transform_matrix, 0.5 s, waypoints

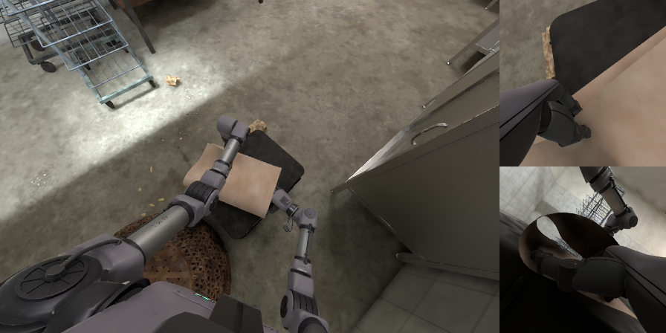R 407 -3 268, 25 58 -78, 31 71 63, 33, tips 98 35 86, 24 83 125, 5 83 126, -14 78 121, -31 62 110. L 519 234 323, -64 2 -77, -76 2 64, 0, tips 13 -41 125, 21 -55 127, 5 -51 127, -11 -48 123, -28 -49 110. Base. Head 20 69. Camera 214 19 1118, 34 13 -93, 34 -94 0
right matrix: -0.917 0.312 0.247 0.407 0.399 0.713 0.577 -0.003 0.004 0.628 -0.778 0.268; gripper: 0.033; thumb: 0.098 0.035 0.086; index: 0.024 0.083 0.125; middle: 0.005 0.083 0.126; ring: -0.014 0.078 0.121; little: -0.031 0.062 0.110
left matrix: -0.028 -0.765 -0.644 0.519 -1.000 0.021 0.018 0.234 -0.001 0.644 -0.765 0.323; gripper: 0.000; thumb: 0.013 -0.041 0.125; index: 0.021 -0.055 0.127; middle: 0.005 -0.051 0.127; ring: -0.011 -0.048 0.123; little: -0.028 -0.049 0.110
base: 0.000 0.000 0.000
head: 0.352 1.198

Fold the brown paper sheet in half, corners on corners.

right matrix: -0.920 0.307 0.242 0.401 0.391 0.721 0.572 -0.004 0.001 0.621 -0.784 0.262; gripper: 0.036; thumb: 0.099 0.030 0.087; index: 0.024 0.081 0.125; middle: 0.005 0.081 0.125; ring: -0.014 0.077 0.122; little: -0.031 0.061 0.110
left matrix: -0.029 -0.770 -0.637 0.519 -1.000 0.022 0.020 0.234 -0.002 0.637 -0.771 0.307; thumb: 0.019 -0.076 0.106; index: 0.019 -0.032 0.117; middle: 0.005 -0.038 0.120; ring: -0.011 -0.046 0.122; little: -0.028 -0.048 0.109
head: 0.350 1.198
